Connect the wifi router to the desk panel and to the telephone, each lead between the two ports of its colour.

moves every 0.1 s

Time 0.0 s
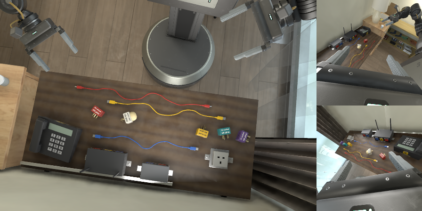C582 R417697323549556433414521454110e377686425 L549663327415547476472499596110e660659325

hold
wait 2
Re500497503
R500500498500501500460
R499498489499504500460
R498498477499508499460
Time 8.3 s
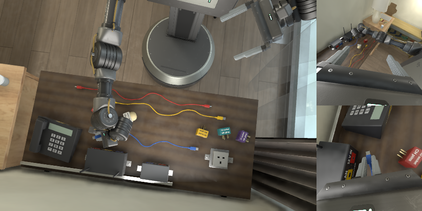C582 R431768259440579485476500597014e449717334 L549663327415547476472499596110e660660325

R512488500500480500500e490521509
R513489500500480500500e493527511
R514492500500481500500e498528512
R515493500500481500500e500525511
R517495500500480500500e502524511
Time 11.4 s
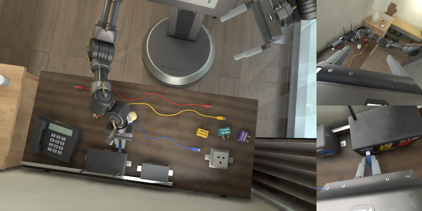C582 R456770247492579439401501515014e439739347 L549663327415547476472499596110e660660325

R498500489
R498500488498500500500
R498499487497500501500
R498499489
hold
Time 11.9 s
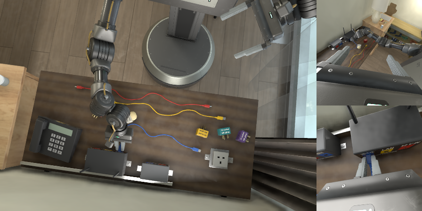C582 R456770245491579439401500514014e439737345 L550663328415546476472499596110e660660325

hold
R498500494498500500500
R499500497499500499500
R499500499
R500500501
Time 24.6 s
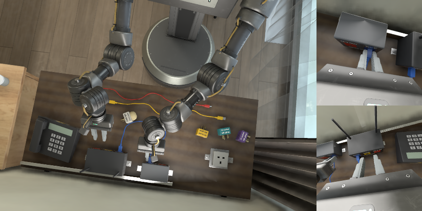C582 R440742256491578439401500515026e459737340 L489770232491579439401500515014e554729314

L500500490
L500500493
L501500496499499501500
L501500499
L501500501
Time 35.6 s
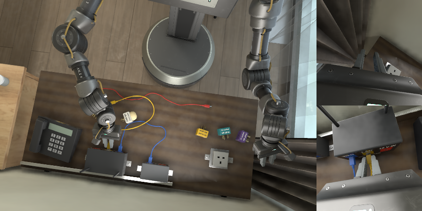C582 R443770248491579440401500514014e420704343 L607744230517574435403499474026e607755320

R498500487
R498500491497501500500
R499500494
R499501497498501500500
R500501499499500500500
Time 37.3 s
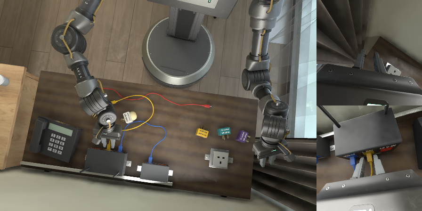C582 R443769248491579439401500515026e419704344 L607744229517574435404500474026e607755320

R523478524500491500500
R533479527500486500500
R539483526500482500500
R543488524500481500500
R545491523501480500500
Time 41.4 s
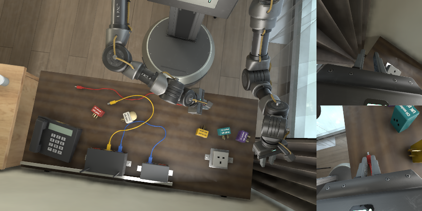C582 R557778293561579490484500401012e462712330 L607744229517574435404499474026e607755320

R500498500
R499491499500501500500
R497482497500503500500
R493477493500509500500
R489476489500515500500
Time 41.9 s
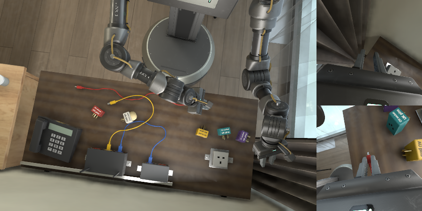C582 R556772292560579487478500402012e460709330 L607744229517574435404499474026e607755320

R484477483500518500500
R480480479500519500500
R478484477500519500500
R477486476499519500500
R477490475499519500500
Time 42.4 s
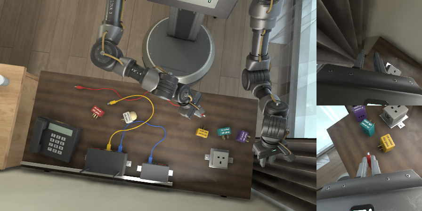C582 R547762283553579469450500413012e453704330 L607744229517574435404499474026e607755320

R476493475500519500500
R476494475500519500500
R475495474500519500500
R475497474500520500500
R475499474500519500500
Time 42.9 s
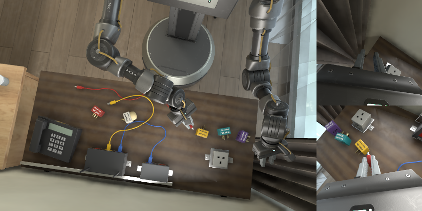C582 R532759268538579452421501438012e451703330 L607744229517574435404499474026e607755320

R474500474500519501500
R475501475500519501500
R476503474499520500500
R476505474499520500500
R476506475500519500500
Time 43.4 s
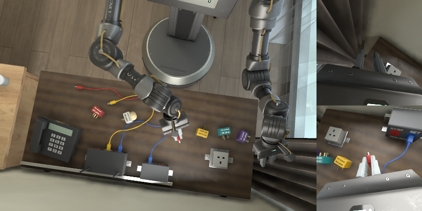C582 R521760256521579442406500466012e454702329 L607744229517574435404499474026e607755320

R476507475500519500500
R478508475500519500500
R479510475500519501500
R482512476500518501500
R484514478499517500500
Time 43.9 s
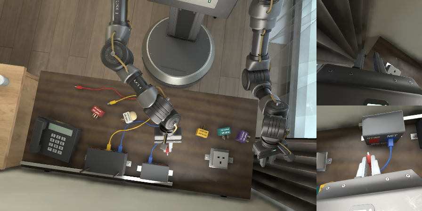C582 R509764243501579439400500499012e465703328 L607744229517574435404500474026e607755320

R489513482499512500500
R494511488
R497507493500502500500
hold
R501501499
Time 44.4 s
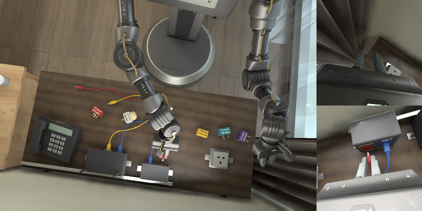C582 R504770236491579439401500514012e474705328 L607744229517574435404500474026e607755320

hold
hold
hold
hold
R498499497499500501500
R498499494
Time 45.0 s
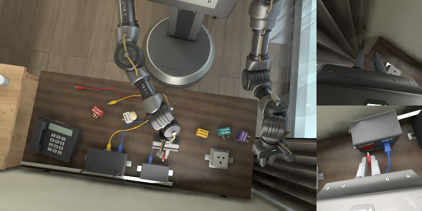C582 R504770236491579439401500514012e474705328 L607744229517574435404500474026e607755320

R499500492
R499500493
R500500493
R499499492
R500499491
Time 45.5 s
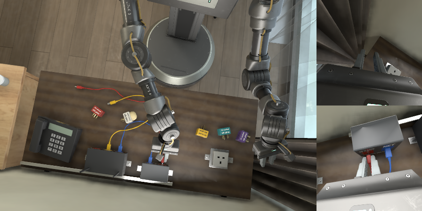C582 R503770232491579439401499514012e482704329 L607744230517574435404500474026e607755320

R499498490498501500500
R499498488e518501503
R498499486496500500500e518502505
hold
hold
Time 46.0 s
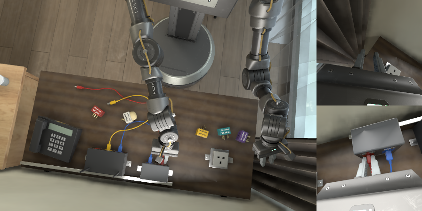C582 R503770230491579439401500515012e491704330 L607744230517574435404499474026e607755320

R500498493
R500498497498500500500
R500499500499500500500
R500499502
hold
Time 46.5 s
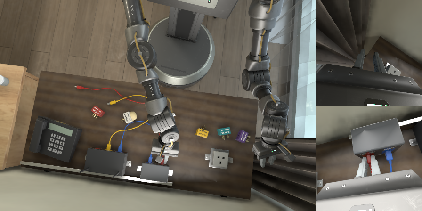C582 R503770230490579439401499515012e485704329 L607744229517574435404500474026e607755320

hold
hold
hold
R500499501
L500499501
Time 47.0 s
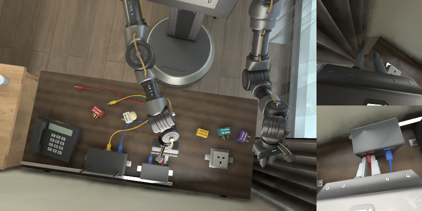C582 R503770230490578438401500515012e484704329 L607744229517574435404500474026e607755320

hold
hold
R500499501
hold
hold
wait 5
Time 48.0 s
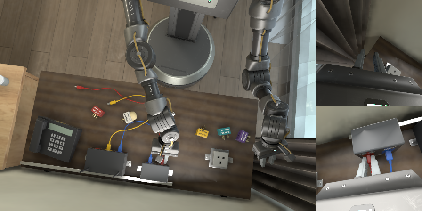C582 R503770230491578438401500515012e484704329 L607744229517574435404500474026e607755320

R500499501500500500514
hold
hold
hold
L499500500500500500474
R500494506 L492498497
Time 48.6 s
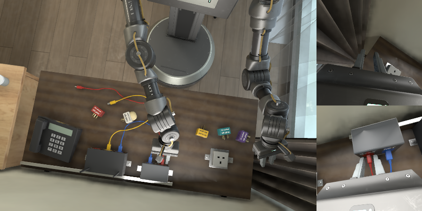C582 R503770230491578438401500515026e484704329 L607744229517574435404499474026e607755320

R500487514 L482496495500501500500
R495481524501504499500 L467491495500505500500
R490479532501508499500 L455487497500509500500
R484479536501513499500 L449484499499511500500
R481482538501516500500 L447483502499512500500
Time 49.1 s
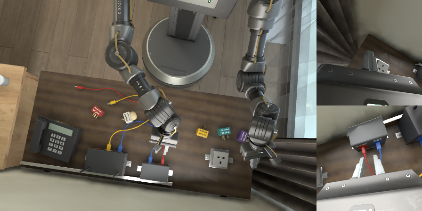C582 R500761243485579440403501525026e466701328 L590739228510574434401499484000e598752317

R480487535501516500500 L451484504499511500500
R482490531500515500500e493485499 L456485504500509500500
R482493530501515499500e496460497 L458485504500509500500
R477495534501517500500e498444499 L454483505499511500500
R471497539502519500500e500446502 L449482507499512500500e469490498
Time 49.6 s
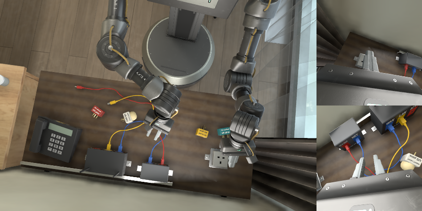C582 R491757260470579446413501550026e462689328 L565731230498573432400500503000e583747315

R469498540502519500500e500455504 L447481508499512500500
R467501539502520500500e500465505 L446482509500512500500
R468501537502520500500e499470505 L447479508500512501500
R468503538502520500500e497476505 L447481509500512500500
R468505537502519500500e496480505 L448481510499512500500
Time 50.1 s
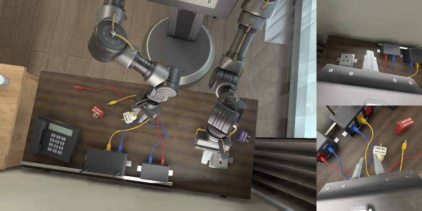C582 R475757280455580460435501576026e461671330 L538721235483573434403500524000e566740315

R468507536501519499500e495482505 L447480510499512500500
R468510534501519499500e496486504 L450481510499511501500
R467512532501519500500e497490503 L456483509499509501500
R468515528502518500500e499493502 L468488507500506500500
R472516522502516500500e499497501 L479492504500503500500
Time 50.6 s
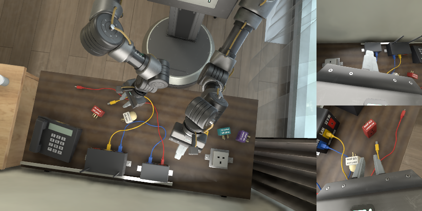C582 R460762296446581476460501592026e459664332 L515713240472572436408500540000e554732316

R480514512501512500500e498501500 L489496502
R488511505500508500500
R494506502
R498502501
hold
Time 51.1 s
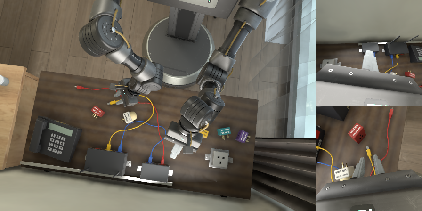C582 R452767301443581485475500597026e458666331 L511711241471572437409500541000e553731316

R500500500
hold
L500500500
hold
R497503500500499499500
R493506498500496499500
R488510497500494499500
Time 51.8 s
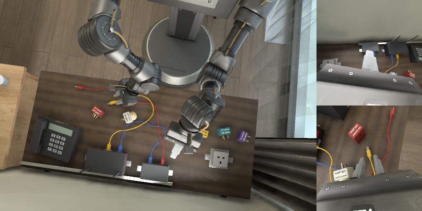C582 R451769300444582484473500596026e456666332 L511711241471572437409500541000e553731316

R486513496501493499500
R487513497500495499500
R490511497500497500500
R492510498
R494510499500499500500e493512499
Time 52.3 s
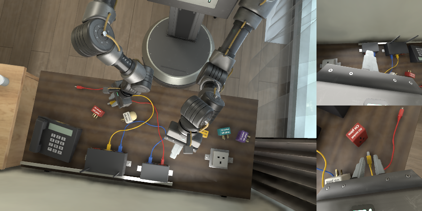C582 R445775299446582481465499594026e450670332 L511711241471572437409500541000e553731316

R495506501e492508500
R496501502e494502501
R498497503
R500495504
R499494504
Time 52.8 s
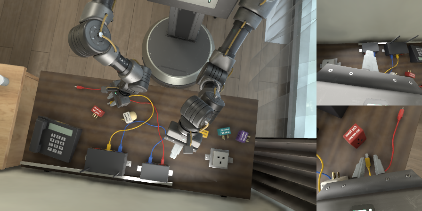C582 R443776300447582480465500594026e447672332 L511711241471572437409500541000e553731316

R498495504
R498497505
R498498506
R498498506
R498499506
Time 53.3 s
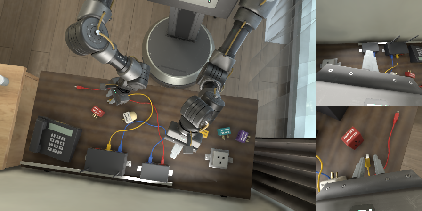C582 R442774302447582480465500594026e446670333 L511711241471572437409500541000e553731316

R498498506
R498497505
R503495503
R509493502
R514491500
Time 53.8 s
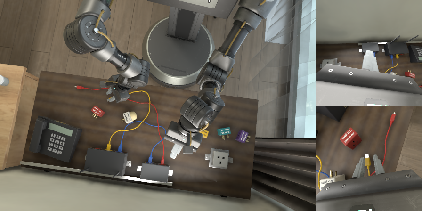C582 R443772305447582480465500594026e446668333 L511711241471572437409500541000e553731316

R516490500
R515491500
R514492500
R509495500
hold
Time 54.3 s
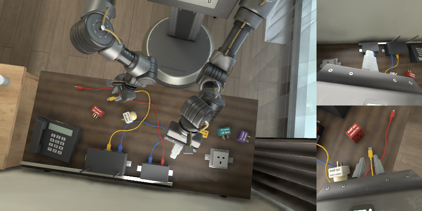C582 R450768304447582480465500594026e451665333 L511711241471572437409500541000e553731316

hold
R500500500
hold
R499502500500501500500
R495510500500504500500
R491517499500505501500
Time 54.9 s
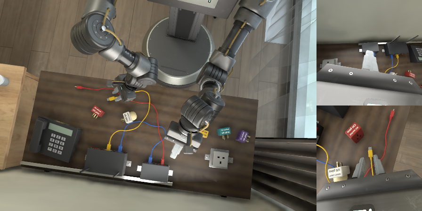C582 R450769304446582481467500594026e451667332 L511711241471572437409500541000e553731316

R489518499500504501500
R490515498
R491513498499501500500
R493511498
R496507499
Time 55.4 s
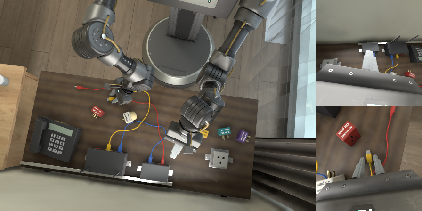C582 R445777303445582483471500596026e449674331 L511711241471572437409500541000e553731316

hold
hold
R500499500500500500474
hold
hold
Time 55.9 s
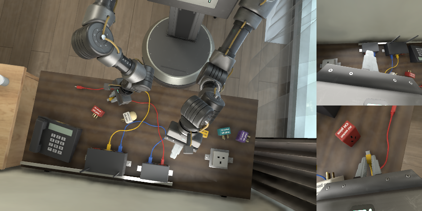C582 R444778303445582483471500596014e449674331 L511711241471572437409500541000e553731316

hold
R501497500
R501488500500499500500e502487502
R503475498500497500500
R507462494500492500500
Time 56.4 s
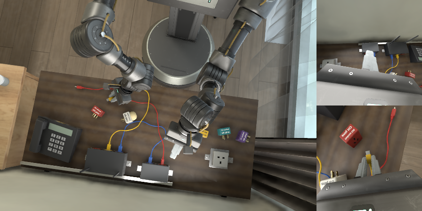C582 R445773303445582482469500595014e449669332 L511711241471572437409500541000e553731316

R512452491500487500500
R515447489500484500500
R517446487500484500500
R518447486500484500500e501457520
R519447485500484500500
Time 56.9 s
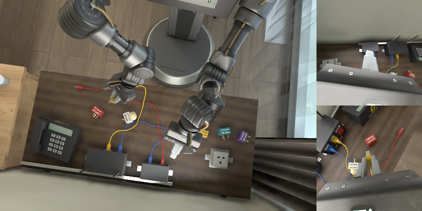C582 R452746296452582468445500584014e448648340 L511711241471572437409500541000e553731316

R520448485500484500500
R521448485500484500500
R522449484500484500500
R522448484500483500500e501472522
R522449484500483500500e502474522
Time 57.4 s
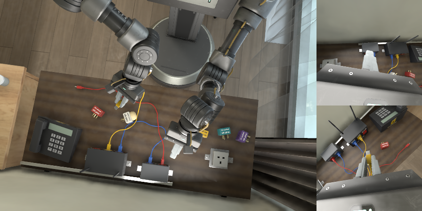C582 R463719288463582456423500564014e449631351 L511711241471572437409500541000e553731316

R522449484500484500500e502477520
R522451484500485500500e503481517
R521456485500486500500e504484514
R516466489500491500500e506489510
R510478493500496500500e506493506
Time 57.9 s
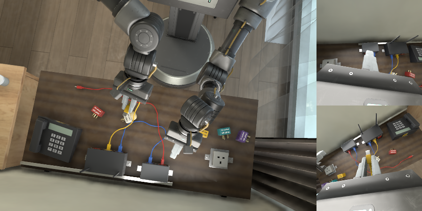C582 R474696281475582448410499543014e451622360 L511711241471572437409500541000e553731316

R505490497
hold
R500500500
hold
hold
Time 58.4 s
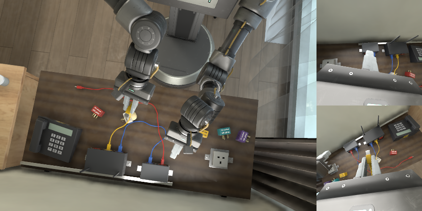C582 R475693280475582448409500542014e453621360 L511711241471572437409500541000e553731316

hold
B503500495
B510500484
B518500470
R496502498500500499500 L496502498 B526499457
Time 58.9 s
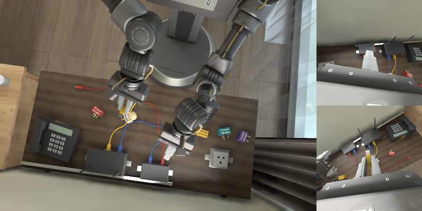C582 R468692279473582449411499546014e449621360 L503711239468572438411499545000e547731311

B533498445
L496501500 B538498437
L497500500500501500500 B541497433
R500499501 B544497428
B544497429
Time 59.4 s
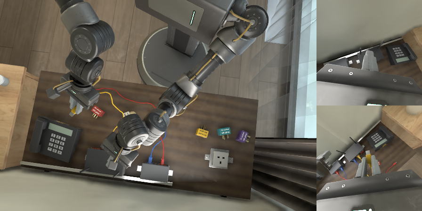C582 R427693281461582457426500567014e428621365 L450711233453572448425499567000e511731293

B542497433
B539498436
B534498444
B527498454
R502499501 L502499501 B520499468
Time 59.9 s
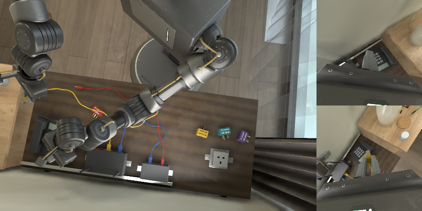C582 R389693292453582467443500582014e410621373 L401712240443572460442500582000e475731284

L504498501 B512499483
R504498499
L504498499
R503498500 L503498500
L500499500500499500500
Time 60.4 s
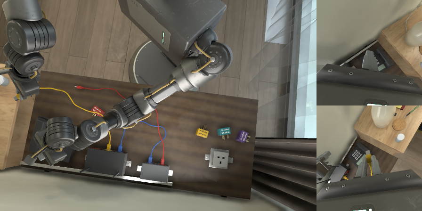C582 R386693293452582468445500584014e408621374 L397711241442572462445499583000e470731283

R498501500500499500500 L498501500
hold
hold
hold
hold
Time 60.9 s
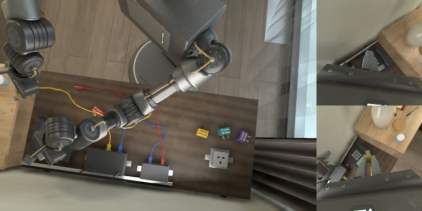C582 R385693293452582468444500583014e408621374 L396711241442572462444499583000e470731283

hold
R501510501500499500500 L495507499
R503522501500498500500 L491516498500502500500
R505536501500494500500 L486526496501507498500
R506546500500489500500 L481532496501512497500
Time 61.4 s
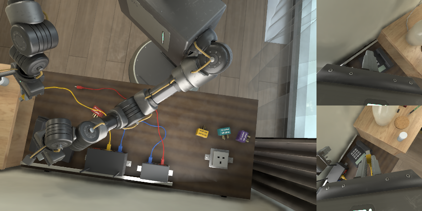C582 R387701294453581466441500581014e405624373 L393717240441573464448500585000e471732283

R507554500500486500500 L478538496501515496500e499497499
R506556500500486500500e477526494 L478541497501517495500e501492491
R507555499500486499500e478529493 L480541497502517496500e503487482
R508556498500486499500e477533492 L481541497502517496500e507482475
R507556498500486500500e477537491 L482542497502517496500e508477470
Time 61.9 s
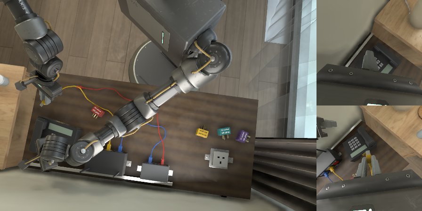C582 R390730293463582456423500564014e393639369 L381738239440578483474501597000e473727276

R506556497500485500500e478539492 L484543497502517496500e507470471
R505556495500485500500e474549495 L489543498501515496500e504471477
R504554493499486500500e473556498 L493540498501511497500e501475486
R502552491499487500500e478553499 L496538499e500486493
R501548489500487500500e483550500 L499535499500502500500
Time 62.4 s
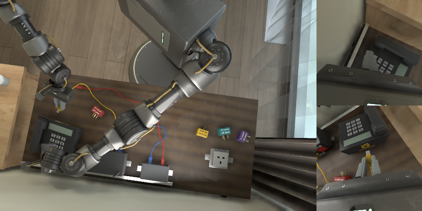C582 R393756290474582448410500544014e381664367 L376758238443582498496500600000e474715267

R500536489500491500500e488541501 L501527499
R499522490499496500500e493529501 L501519499
R499511494 L500512500
R500504498500499500500 L501511501
L501511500
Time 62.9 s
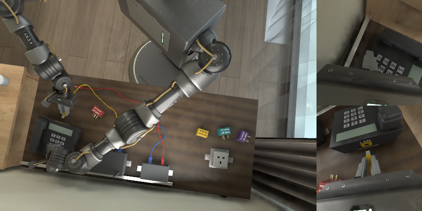C582 R392770286480581446406500534014e377677366 L376770238442582498497500600000e474718267

R500500500 L500511500
L500512500
hold
hold
hold
hold
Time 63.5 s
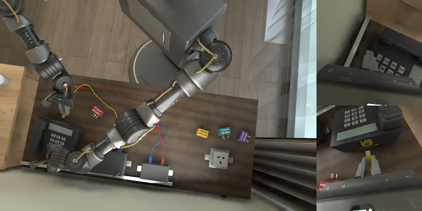C582 R392770286480581446406500534014e377677366 L376770238441581498497500600000e475718267

hold
R498502498
R497502497
hold
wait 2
R497502496
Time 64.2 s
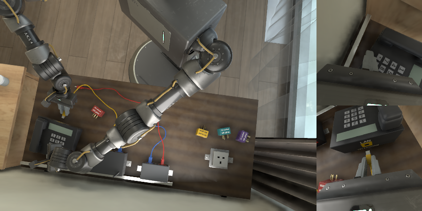C582 R392770286480581446406500534014e377677366 L376770238441581498497500600000e475718267

R495502493
R495502491500499499500
R495502491
R495502492
R496502492
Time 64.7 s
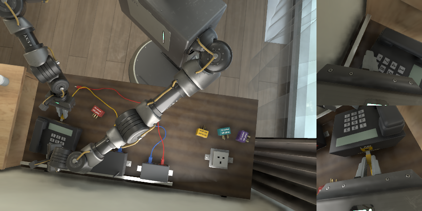C582 R390770282481582445406500533014e378679365 L376770238441581498497500600000e475718267

R496501491
R496501490
R495502490
R495502489 L500512501
R494502488498500500500 L500512502
